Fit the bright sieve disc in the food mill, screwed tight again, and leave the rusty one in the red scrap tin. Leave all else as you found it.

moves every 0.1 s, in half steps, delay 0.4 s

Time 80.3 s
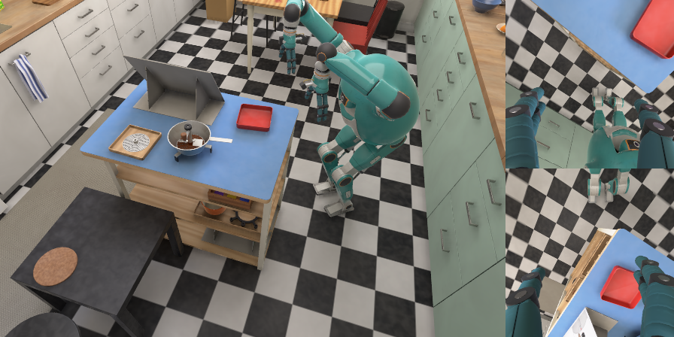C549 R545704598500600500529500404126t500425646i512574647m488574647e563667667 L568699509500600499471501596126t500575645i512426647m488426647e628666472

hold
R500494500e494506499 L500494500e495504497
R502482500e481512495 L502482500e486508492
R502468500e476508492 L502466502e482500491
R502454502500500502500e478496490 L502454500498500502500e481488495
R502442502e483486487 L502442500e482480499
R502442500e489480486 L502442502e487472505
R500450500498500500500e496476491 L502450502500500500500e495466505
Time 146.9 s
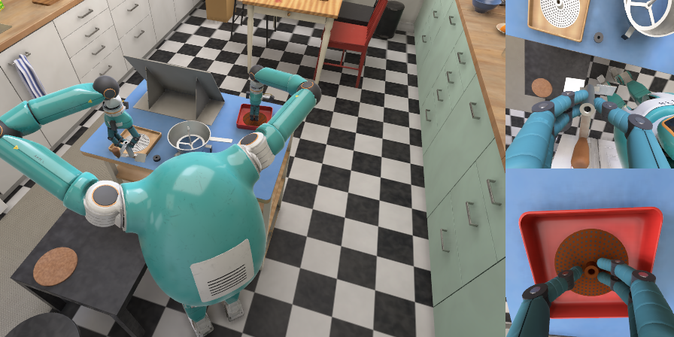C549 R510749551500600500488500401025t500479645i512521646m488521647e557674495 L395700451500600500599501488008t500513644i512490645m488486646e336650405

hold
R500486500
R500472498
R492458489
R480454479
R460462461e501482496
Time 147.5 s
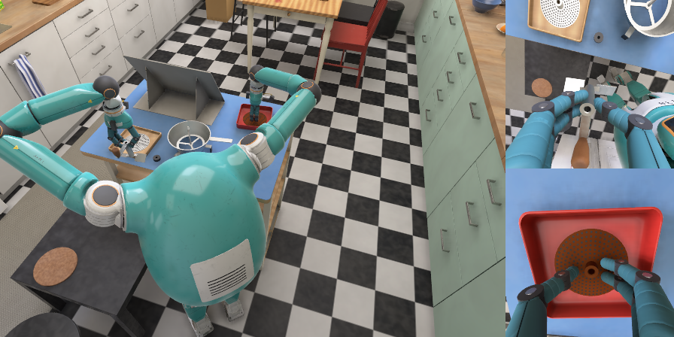C549 R510748551500600500488500401031t500475645i512524646m488524647e557674495 L395700451500600500599501488008t500513644i512490645m488486646e336650405

R442476442e498484498
R432486431e493490503
R427490428 Lm500520490
R425494427
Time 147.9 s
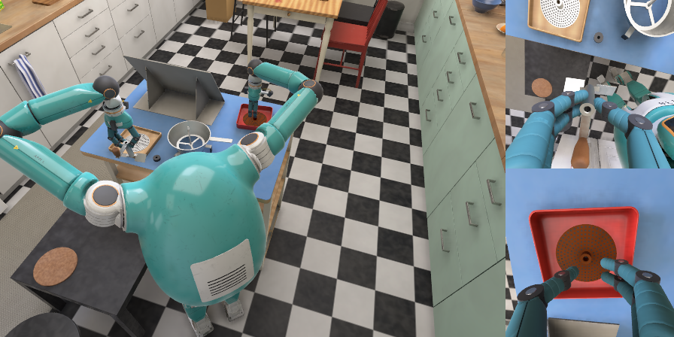C549 R507739548500600501488501401032t500475645i512524646m488524647e557672493 L395700451499600500599501488008t500513644i512490645m488486646e336650405

R425492425
R427490426
R430486432
R439470444e463492521
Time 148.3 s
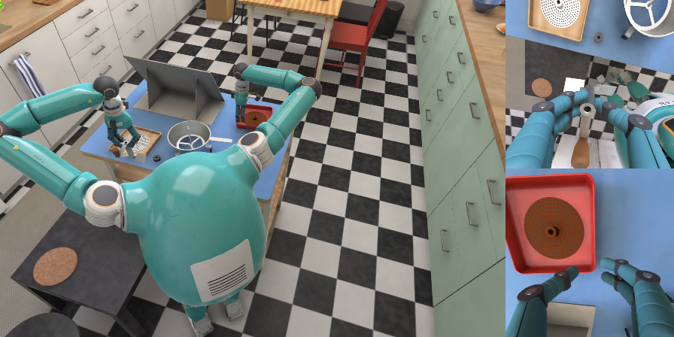C549 R492737533500600501488501401032t500475645i512524646m488524647e556669494 L395700451499600500599501488008t500513644i512490645m488487646e336649405

R445454459e463486519
R444442474e455486521
R436438486e443484523
R421448491498500500500e426484526
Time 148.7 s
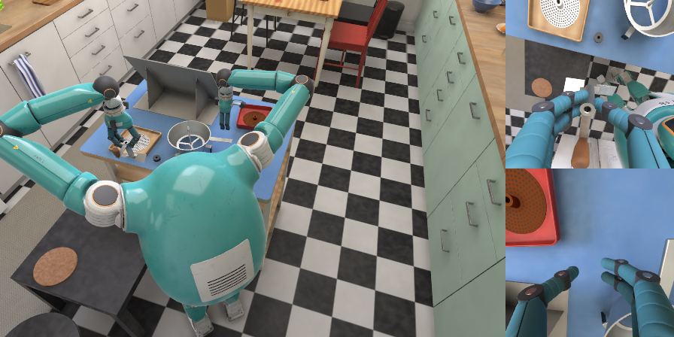C549 R477734519500600501488501401032t500475645i512524646m488524647e549670499 L395700451499600500599501488008t500513644i512490645m488487646e336650405

R408460489
R402464490
R402470490 L500500500500500498500
R402482490
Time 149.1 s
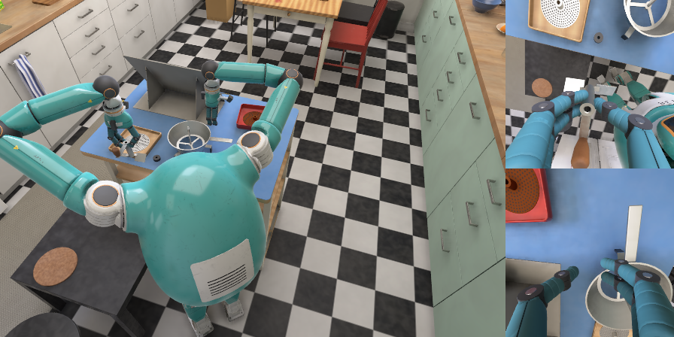C549 R464721514500600501488501401032t500475645i512524646m488524647e539667503 L395699451499600500599501488008t500513644i512490645m488487646e336650405

R402498488
R402516488e409506501
R402528490e407510495
R402534490e409516491
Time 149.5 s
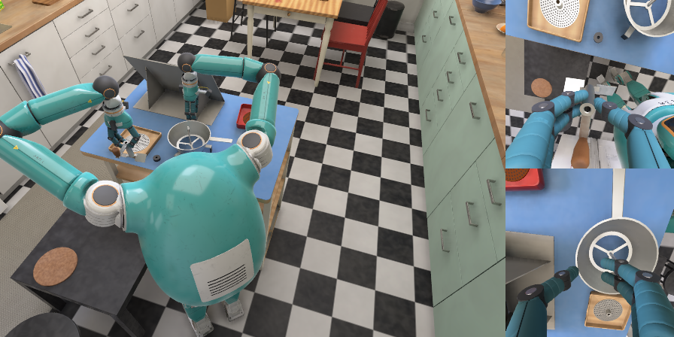C549 R443714512500600500488500401032t500475645i512524646m488524647e519665509 L395700451500600500599500488008t500513644i512490645m488487646e336650405

R402536490e408518485
R404538490e408522479
R404538490e409522470
R404540490e407524463
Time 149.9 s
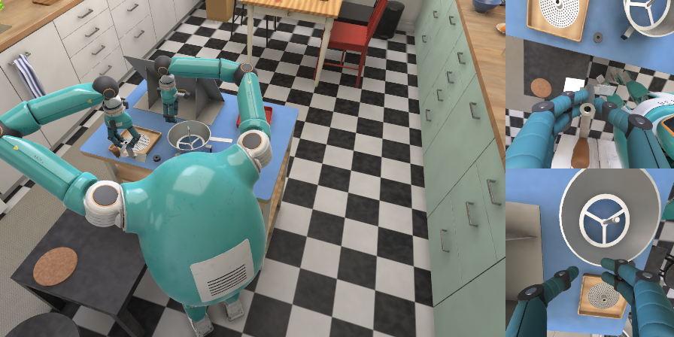C549 R421718510501600500488500401032t500475645i512524646m488524647e498666510 L395700451500600500599500488008t500513644i512490645m488487646e336650405

R406542489e408526456
R408542489e409526448
R417538491e414524441
R436528494
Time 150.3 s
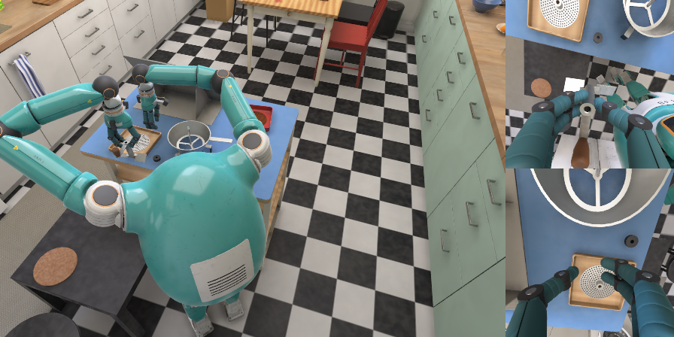C549 R400726508501600500488500401032t500475645i512524646m488524647e477671505 L395699451500600500599500488008t500513644i512490645m488487646e336650405

R459516498
R482508499 L500500500
hold
hold
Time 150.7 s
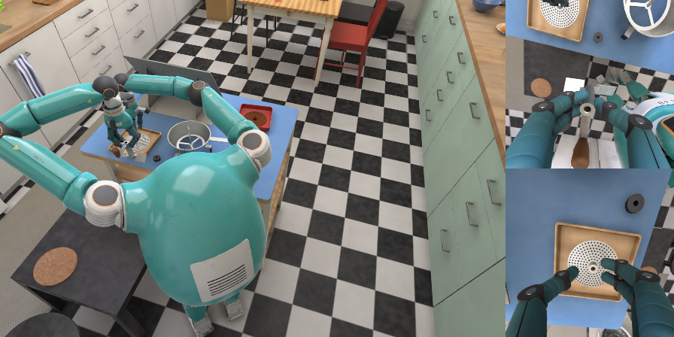C549 R382735506501600500488500401032t500475645i512524646m488524647e457676494 L395700451500600500599500488008t500513644i512490645m488487646e336650405

R498508500
R496518501
R496532501
R496540503
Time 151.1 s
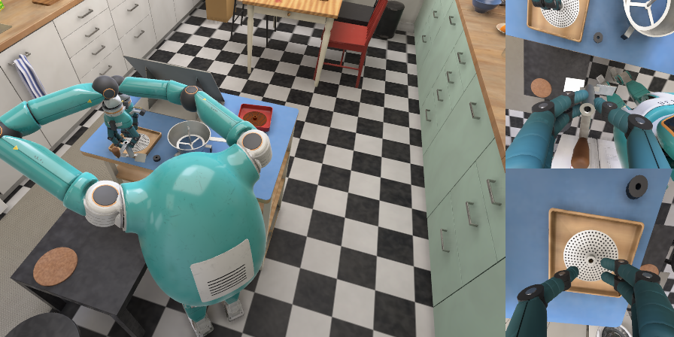C549 R378736506500600500488500401032t500475645i512524646m488524647e450678489 L395700451500600500599500488008t500513644i512490645m488487646e336650405

R496542503
R498538500
R498524500
R500514500
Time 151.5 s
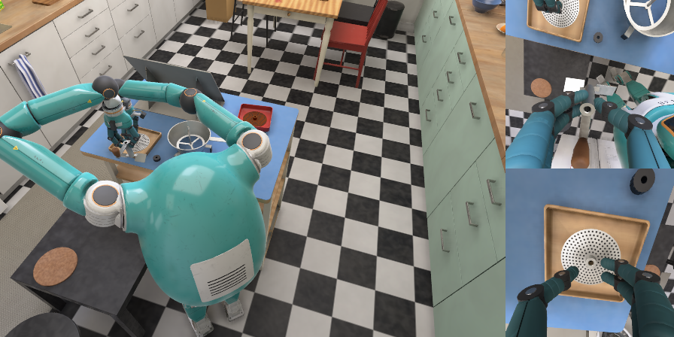C549 R377741506500600500488500401032t500475645i512524646m488524647e450680488 L395700451500600500599500488008t500513644i512490645m488487646e336650405

hold
hold
hold
Rt500504500i500496500m500495500
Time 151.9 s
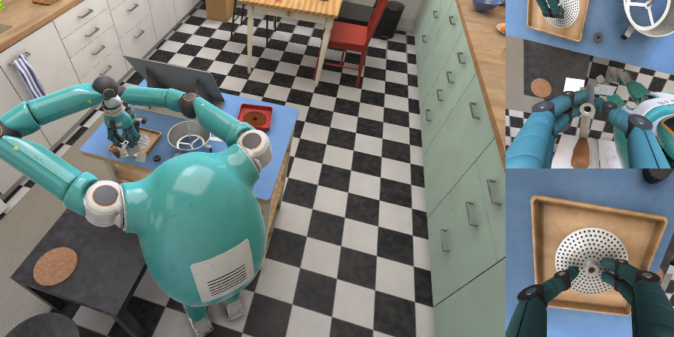C549 R377748507500600500488500401032t500475645i512524646m488524647e449685487 L395700451500600500599500488008t500513644i512490645m488487646e336650405

hold
Rt500504500m500495500
Rt500504500i500496500m500495500
Rt500504500i500496500m500495500
Rt500504500i500496500m500495500
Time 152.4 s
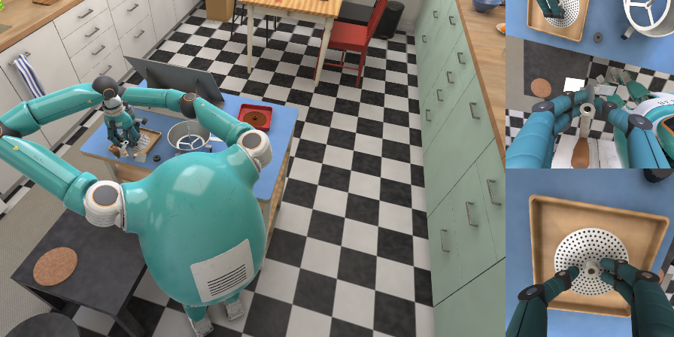C549 R377748507500600500488500401028t500477645i512522646m488522647e449685487 L395700451500600500599500488008t500513644i512490645m488487646e336650405

Rt500504501i500496501m500495500
Rt500504501i500496501m500495500
Rt500505500i500495500m500494500
Rt500502499i500498499m500498499
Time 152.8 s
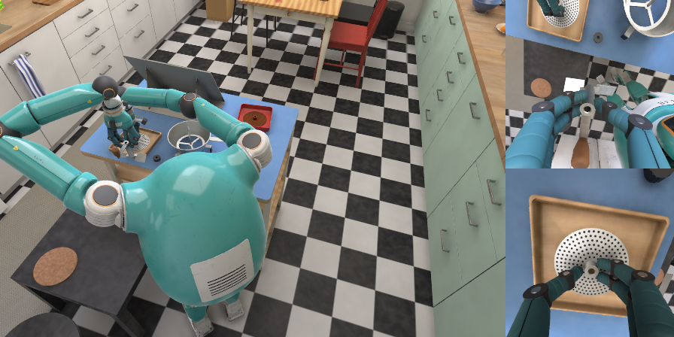C549 R377748507500600500488500401018t500482645i512518646m488516647e449685487 L395700451500600500599500488008t500513644i512490645m488487646e336650405

Rt500507497i500495498m500495498
Rt500512494i500491496m500491495
Rt500515493i500489495m500489495
Ri500490496
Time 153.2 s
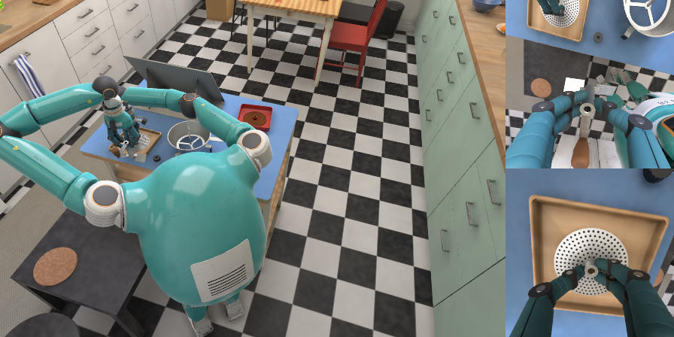C549 R377748507500600500488500401012t500485646i512515647m488513648e449685487 L395700451500600500599500488008t500513644i512490645m488487646e336650405

R500500500
hold
hold
R500488500
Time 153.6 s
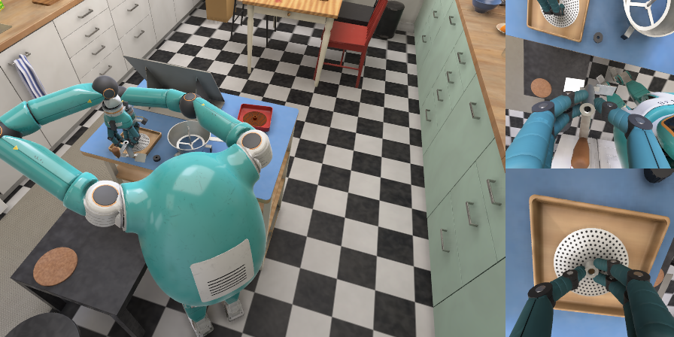C549 R377748507500600500488500401009t500487645i512513646m488512646e449685487 L395700451500600500599500488008t500513644i512490645m488487646e336650405

R502472500
R512452500
R528438497
R548432495e556454548
R566434494e573452553
R578438493
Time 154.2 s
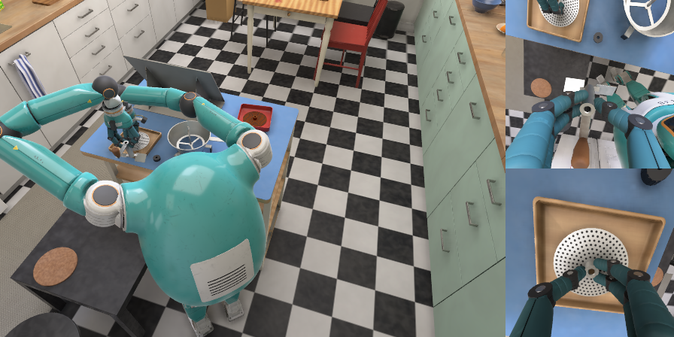C549 R377746507500600500488500401008t500487645i512513646m488512646e449684488 L395700451500600500599500488008t500513644i512490645m488487646e336650405

R582438491
R584444490
R586446492
R590450491e584468527
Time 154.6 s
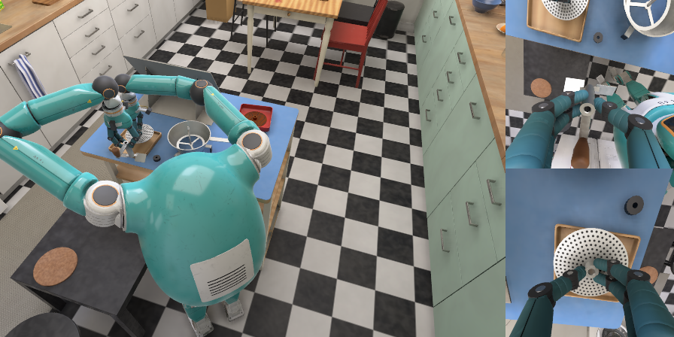C549 R387732506500600501488501401008t500487645i512513646m488512646e461675497 L395700451500600500599500488008t500513644i512490645m488487646e336650405

R592454491e585470520
R594464490e587478516
R594472490
R594488490
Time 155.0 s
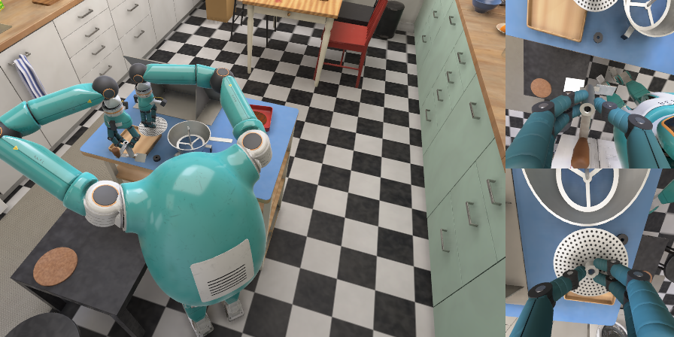C549 R404720504500600501488501401008t500487645i512513646m488512646e479668505 L395700451500600500599500488008t500513644i512490645m488487646e336650405

R590494491
R568498493
R544500496
R520500496
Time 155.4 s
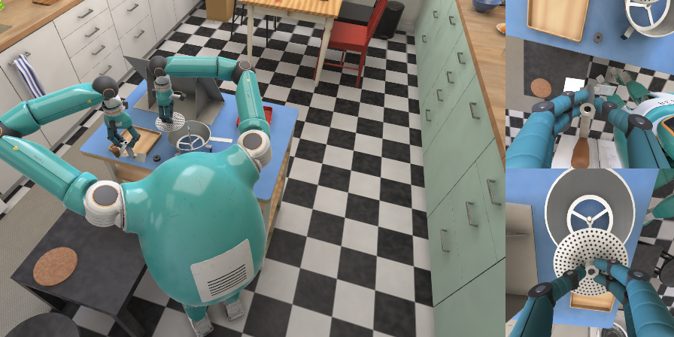C549 R424712501500600501488501401008t500487645i512513646m488512646e498663509 L395700451500600500599500488008t500513644i512490645m488487646e336650405

hold
hold
hold
R500502500498500500500
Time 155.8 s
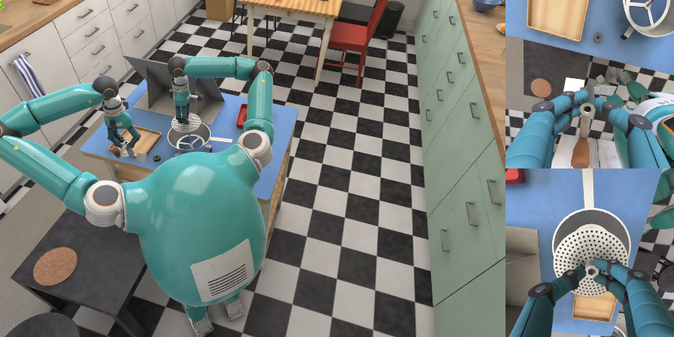C549 R439711499500600501488501401008t500487645i512513646m488512646e513663509 L395700451500600500599500488008t500513644i512490645m488487646e336650405

R500508500
R500516502496500503500
R498522500496500503500
R498524500
